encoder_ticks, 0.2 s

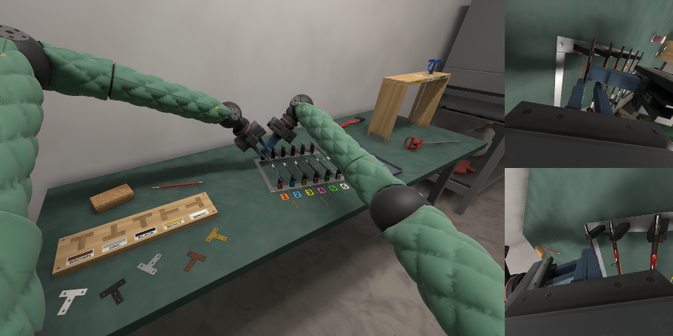R joints 76 -9 -53 42 -89 98 16, 904 285 864, -41 50 -76, 40 -65 -64, 0. L joints -57 131 41 100 -50 28 59, 875 278 866, 38 -52 -77, 46 -61 64, 20. Torso joints 497. Camera 148 39 1278, 78 32 -54, 37 -93 0
2915,1944,1443,2522,1038,3166,2229,0,1403,3539,2519,3183,1476,2368,2718,20,497

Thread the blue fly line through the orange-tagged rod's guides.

2916,1944,1443,2521,1038,3166,2227,4,1403,3539,2519,3183,1476,2368,2718,20,497
